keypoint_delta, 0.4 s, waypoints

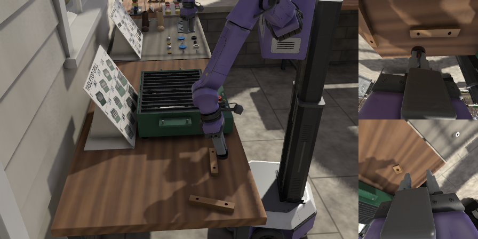R 38 618 1875, 0 100 0, 59 0 81, 42. L 126 718 945, 27 96 -8, 25 1 97, 11. Base. Camera 814, -1 53 84, 100 2 0

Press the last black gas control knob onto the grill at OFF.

R500500500 L504438648499499499509499519 B500500500
